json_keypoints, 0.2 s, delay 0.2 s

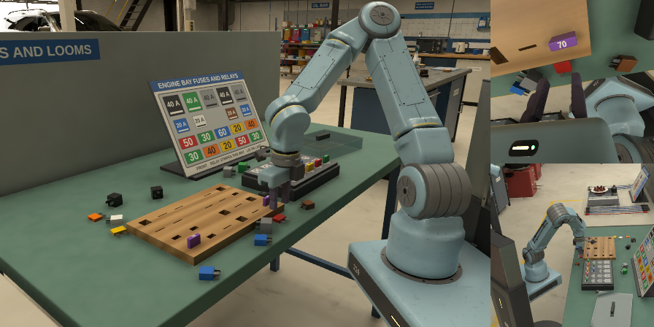R 339 -142 50, 0 -1 -100, -77 -64 0, 36. Base. Camera 576 676 429, -16 -93 -33, -99 17 0
{"arm": {"points": [338.5, -141.1, 170.1, 360.5, -123.8, 50.1, 317.3, -159.8, 50.2]}, "base": [0.0, 0.0, 0.000]}

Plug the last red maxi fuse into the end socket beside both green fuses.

{"arm": {"points": [337.7, -142.2, 139.2, 359.7, -125.0, 19.2, 316.5, -160.8, 19.2]}, "base": [-0.1, -0.2, 0.000]}
